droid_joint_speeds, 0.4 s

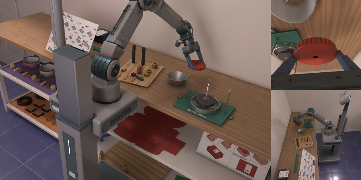R joints -3 41 -21 91 -26 48 -81, 599 -234 150, -5 -55 -84, 100 -7 -1, 100. Torso joints 591. Base. Camera -875 -844 929, 69 49 -53, 60 -80 4

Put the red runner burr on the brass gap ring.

[0.20, -0.29, -0.13, 0.22, 0.00, 0.07, -0.05, 0.18, 0.000, 0.000, 0.000, 0.000]
